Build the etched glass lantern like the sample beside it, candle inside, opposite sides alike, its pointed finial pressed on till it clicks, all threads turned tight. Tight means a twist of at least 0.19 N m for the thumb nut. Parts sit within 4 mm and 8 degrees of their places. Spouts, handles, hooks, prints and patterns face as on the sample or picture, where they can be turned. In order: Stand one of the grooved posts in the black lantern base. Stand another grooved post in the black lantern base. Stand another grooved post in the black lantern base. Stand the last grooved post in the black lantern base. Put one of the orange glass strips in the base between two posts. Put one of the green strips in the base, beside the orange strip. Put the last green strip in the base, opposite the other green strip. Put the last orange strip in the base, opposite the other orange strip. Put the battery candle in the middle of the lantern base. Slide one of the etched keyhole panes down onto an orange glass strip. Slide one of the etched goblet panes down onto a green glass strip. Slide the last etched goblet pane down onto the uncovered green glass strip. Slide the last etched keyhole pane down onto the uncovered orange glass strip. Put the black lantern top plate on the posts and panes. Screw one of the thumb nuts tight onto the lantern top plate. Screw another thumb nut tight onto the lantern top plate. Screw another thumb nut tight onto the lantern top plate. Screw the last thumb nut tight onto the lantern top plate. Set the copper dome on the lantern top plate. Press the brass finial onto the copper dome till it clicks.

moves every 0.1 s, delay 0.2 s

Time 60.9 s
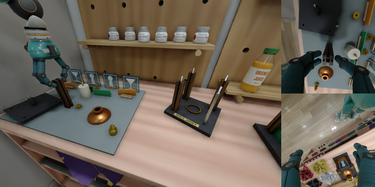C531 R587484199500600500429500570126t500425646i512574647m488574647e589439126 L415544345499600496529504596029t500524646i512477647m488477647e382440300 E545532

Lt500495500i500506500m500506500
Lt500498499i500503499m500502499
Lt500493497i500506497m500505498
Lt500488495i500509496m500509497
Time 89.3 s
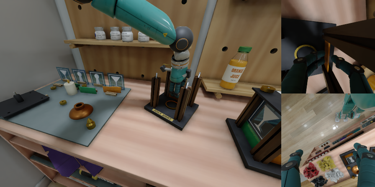C532 R588485198500600500430500571126t500425646i512574647m488574647e589439125 L546560354523595523565467569015t500516646i512484647m488485647e464474334 E545532

L498449501
L490450502499498501500
L480455504498497502500t500501500i500499500m500499500e479472502
L466468507497495502500e471476502
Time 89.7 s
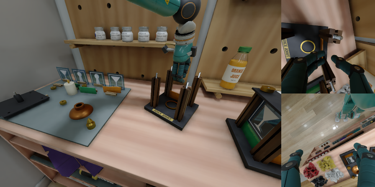C532 R588485197500600500430500571126t500425646i512574647m488574647e589439125 L544538354523595523564468570015t500516646i512485647m488485647e459463335 E545532

L455481509497494503500
L449492510496493504500
L449497510496493504500
L448501509496493503500
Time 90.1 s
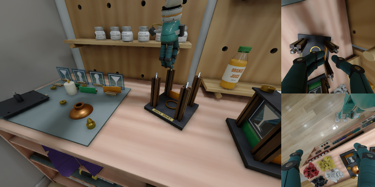C532 R587484198500600500430500571126t500425646i512574647m488574647e589439125 L526528358517596520559473576016t500517646i512484647m488484647e444455336 E545532

L448503509496493503500
L448505510495493503500
L448506510495493504500
L449508509495493503500
